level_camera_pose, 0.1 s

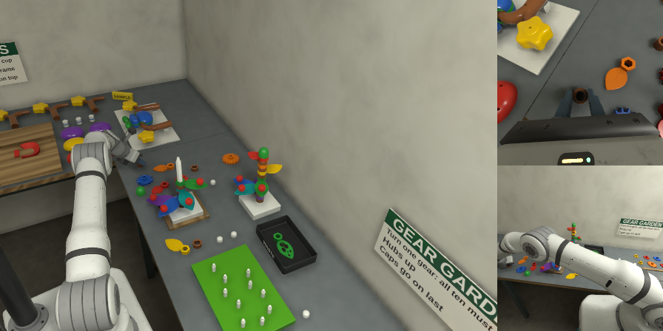R -418 1007 1264, 30 81 51, 86 0 -51, 29. Base. Camera 1037, 3 62 78, 100 -4 0
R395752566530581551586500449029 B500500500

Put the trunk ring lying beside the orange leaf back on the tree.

R398743563533581549582500443000
